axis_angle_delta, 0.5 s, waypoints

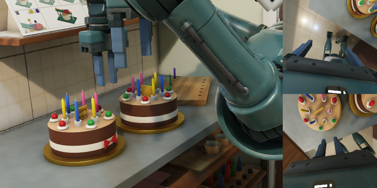R 450 25 199, 1 1 -100, -44 -90 -1, 26. L 307 173 287, 0 0 -100, 0 -100 0, 110. Base. Camera -16 891 427, 39 -88 -27, -92 -38 -6

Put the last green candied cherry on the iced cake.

right position: -1.7 -1.1 2.5; rotation: -0.46 0.88 0.06 0.3
left position: 0.0 0.0 0.0
base: 0.0 0.0 0.0
